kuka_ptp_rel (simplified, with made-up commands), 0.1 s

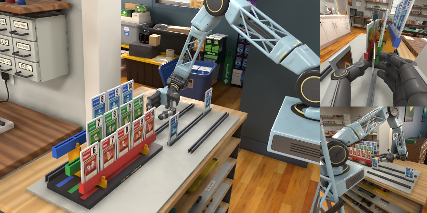R joints 16 57 -4 100 65 86 -74, 669 47 122, -6 95 -29, 99 8 6, 22, tips 0 -24 176, 30 21 178, 0 22 178, -30 22 178. Torso joints 583. Base. Camera 92 1245 743, 39 -83 -40, -89 -45 5

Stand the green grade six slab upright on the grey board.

PTP_REL {A1 0.12, A2 0.90, A3 0.10, A4 -0.53, A5 -0.01, A6 -0.18, A7 -0.30}
GRIP(22.4)
